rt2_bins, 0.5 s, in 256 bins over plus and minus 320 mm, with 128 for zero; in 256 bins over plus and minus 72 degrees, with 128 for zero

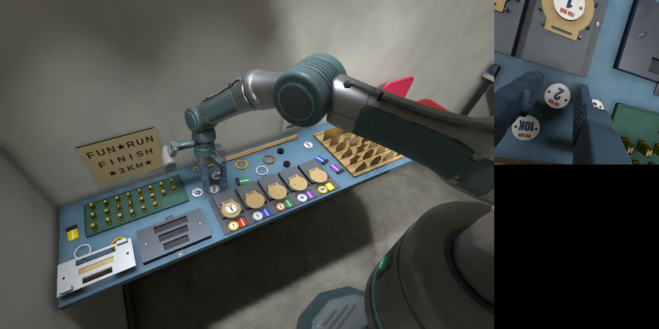R 688 169 29, -23 19 -95, 28 95 12, 43. Base. Camera 195 440 733, 51 -46 -73, -67 -74 0

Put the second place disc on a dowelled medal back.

0 128 128 123 128 128 128 134 128 128 128
